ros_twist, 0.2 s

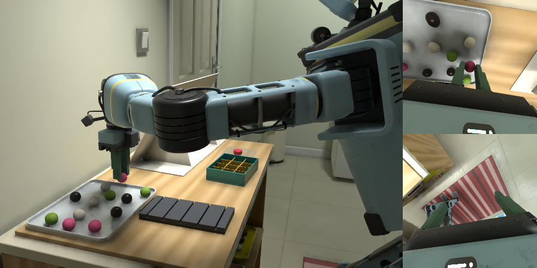R 402 -459 215, -1 -1 -100, 0 -100 1, 110. L 543 433 72, 0 0 -100, 26 -96 0, 24. Base. Camera -160 991 423, 60 -75 -27, -78 -63 2

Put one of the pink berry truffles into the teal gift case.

right_twist: {linear: {x: 0.000, y: 0.000, z: 0.000}, angular: {x: 0.00, y: 0.00, z: 0.00}}
right_gripper: {position: 0.110}
left_twist: {linear: {x: -0.052, y: -0.087, z: 0.112}, angular: {x: 0.00, y: 0.00, z: 0.00}}
left_gripper: {position: 0.019}
cmd_vel: {linear: {x: 0.000, y: 0.000}, angular: {z: 0.00}}
